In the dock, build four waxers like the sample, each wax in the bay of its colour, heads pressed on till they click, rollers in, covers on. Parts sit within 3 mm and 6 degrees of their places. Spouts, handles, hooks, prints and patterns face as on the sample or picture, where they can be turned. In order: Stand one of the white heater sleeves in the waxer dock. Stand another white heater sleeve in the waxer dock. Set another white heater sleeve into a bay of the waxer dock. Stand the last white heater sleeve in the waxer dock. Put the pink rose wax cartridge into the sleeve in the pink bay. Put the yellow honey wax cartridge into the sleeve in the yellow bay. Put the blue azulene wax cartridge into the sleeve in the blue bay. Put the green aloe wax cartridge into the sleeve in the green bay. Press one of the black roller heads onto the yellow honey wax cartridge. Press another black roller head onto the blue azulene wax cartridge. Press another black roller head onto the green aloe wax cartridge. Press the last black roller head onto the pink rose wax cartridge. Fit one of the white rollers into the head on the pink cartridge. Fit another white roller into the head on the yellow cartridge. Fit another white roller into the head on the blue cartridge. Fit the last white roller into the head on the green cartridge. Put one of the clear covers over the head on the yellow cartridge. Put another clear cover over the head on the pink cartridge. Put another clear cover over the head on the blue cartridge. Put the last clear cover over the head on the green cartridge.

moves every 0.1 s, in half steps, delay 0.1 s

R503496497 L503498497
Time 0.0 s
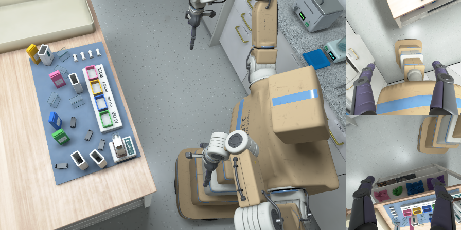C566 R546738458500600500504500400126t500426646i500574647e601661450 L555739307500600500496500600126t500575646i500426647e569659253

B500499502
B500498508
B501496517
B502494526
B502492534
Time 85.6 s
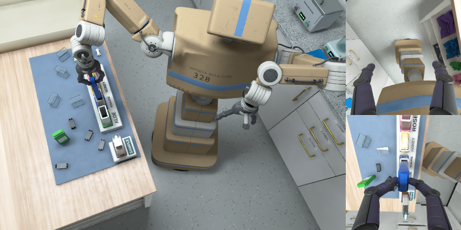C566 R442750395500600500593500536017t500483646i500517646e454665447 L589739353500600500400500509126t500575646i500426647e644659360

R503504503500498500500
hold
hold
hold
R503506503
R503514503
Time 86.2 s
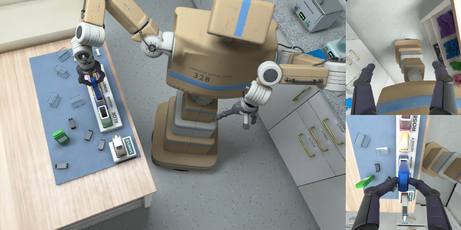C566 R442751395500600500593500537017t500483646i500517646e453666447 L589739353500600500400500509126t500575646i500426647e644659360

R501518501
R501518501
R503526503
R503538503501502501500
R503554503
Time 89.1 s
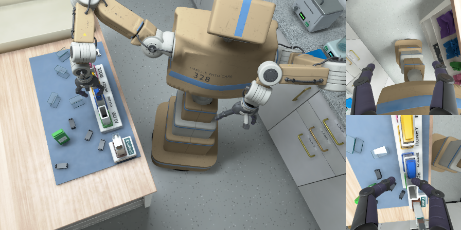C566 R434769386500600501600500510036t500474646i500526647e440679433 L589739353500600500400500509126t500575646i500426647e644659360

R440514427499558501500e487512419
R440512427499558501500e493514413
R440512425499558501500
R439512426497560503500
R440512427498558504500
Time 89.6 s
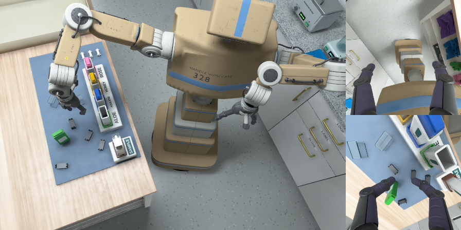C566 R417773367501600501591499458036t500474646i500526647e438683411 L589739353500600500400500509126t500575646i500426647e645659360

R446510433498552504500
R454508439497546503500
R462506451497538503500
R471504464499528501500
R482502475499518501500
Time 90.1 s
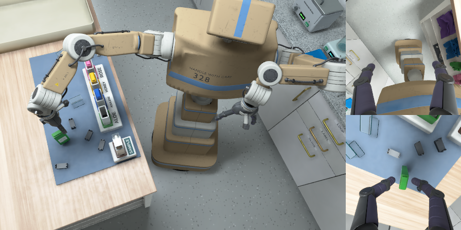C566 R404777351500600501566500425036t500474646i500526647e443690389 L589739352500600500400500509126t500575646i500426647e645659360

R491500487499510501500
R497500494499506501500
R501500501
R503500503
hold
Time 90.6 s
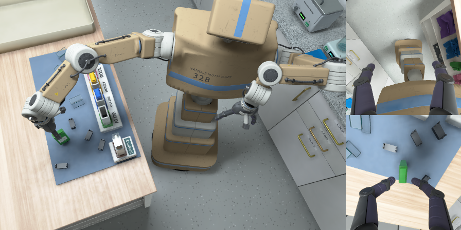C566 R402778348500600500560500420036t500474646i500526647e444692386 L589739353500600500400500509126t500575646i500426647e645659360

hold
hold
R504506504
R503518506
R501530504t500504499i500494499
R501534504t500505500i500495500
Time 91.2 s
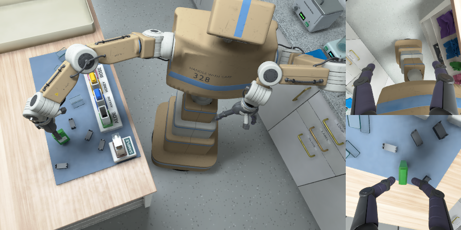C566 R401781348500600500560500420036t500474646i500526646e443695386 L589739353500600500400500509126t500575646i500426647e645659360

R503528503
R503516503t500504501i500496501
R503506503497500500500t500504500i500496500
Rt500505500i500495500
Rt500505500i500495500
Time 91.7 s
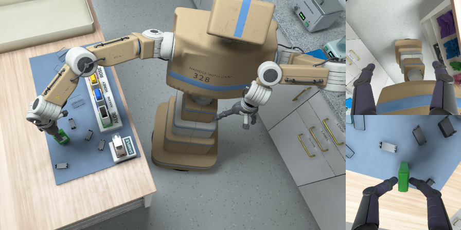C566 R401787348500600500560500420022t500481646i500519647e442697387 L589739352500600500400500509126t500575646i500426647e645659360

Rt500503499i500496499
R504494502t500508497i500487495
R504486502500498500500t500513494i500479491
R507474504500494500500t500515494i500478490
R518460510501482501500t500516493i500477490
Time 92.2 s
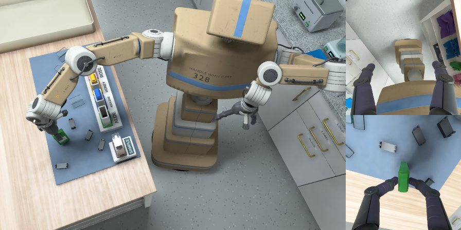C566 R401785348500600500561499421018t500483646i500517646e442696387 L589739352500600500400500509126t500575646i500426647e645659360

R532450519501470501500
R550444530500460500500
R564440539500452500500t500515494
R574438543500448500500
R575438545501446499500
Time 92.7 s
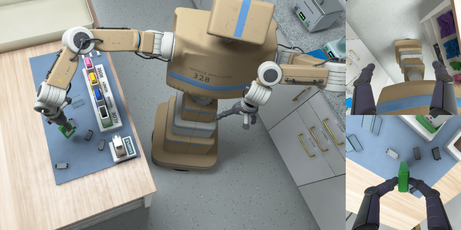C566 R414772355499600499585500448017t500483646i500517646e441682402 L589739353500600500400500509126t500575646i500426647e645659360

R578438545501444499500
R576440543501444499500
R576438543501444499500
R575438545503444500500e527450543
R569446542503450500500e533450538
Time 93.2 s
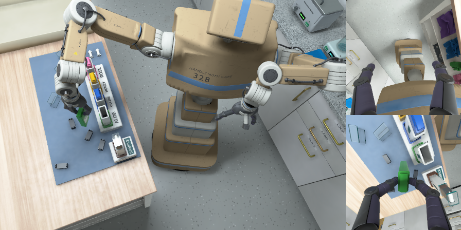C566 R433757365499600499600501496017t500483646i500517646e444671419 L589739353500600500400500509126t500575646i500426647e645659360

R567452539501454499500
R558462533501462499500
R550470527503468497500
R539484521503476497500
R529496516501480499500
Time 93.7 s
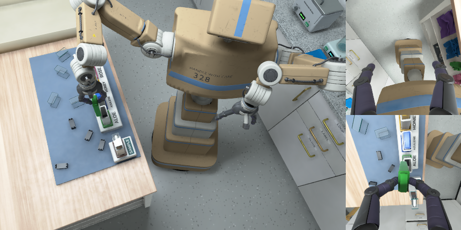C566 R447749373499600500596501529017t500483646i500517646e449665427 L589739353500600500400500509126t500575646i500426647e644659360

R519504512500486500500
R512508507500492500500
R506506503499496499500
R503504503
hold
